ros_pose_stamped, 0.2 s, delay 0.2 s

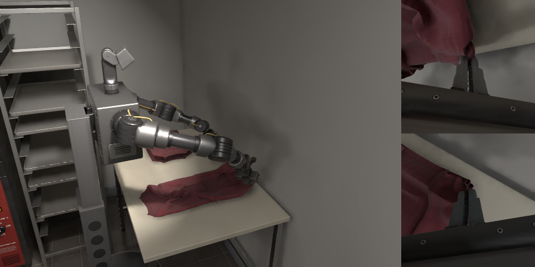R 725 -183 65, 53 35 -77, 65 -76 11, 4. L 719 57 66, 52 -37 -77, 66 75 9, 4. Base. Camera -145 -1463 1079, 36 83 -43, 92 -40 1
right_pose: {position: {x: 0.7254, y: -0.1826, z: 0.0645}, orientation: {x: -0.877, y: -0.342, z: -0.330, w: 0.068}}
right_gripper: {position: 0.0045}
left_pose: {position: {x: 0.7186, y: 0.0573, z: 0.0662}, orientation: {x: 0.344, y: 0.876, z: -0.080, w: 0.328}}
left_gripper: {position: 0.0042}
base: {forward: 0.0000, left: 0.0000, turn_left: 0.000}

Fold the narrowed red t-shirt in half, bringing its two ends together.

right_pose: {position: {x: 0.6848, y: -0.1827, z: 0.1080}, orientation: {x: -0.853, y: -0.439, z: -0.282, w: 0.007}}
right_gripper: {position: 0.0061}
left_pose: {position: {x: 0.6799, y: 0.0541, z: 0.1088}, orientation: {x: 0.455, y: 0.844, z: -0.021, w: 0.284}}
left_gripper: {position: 0.0062}
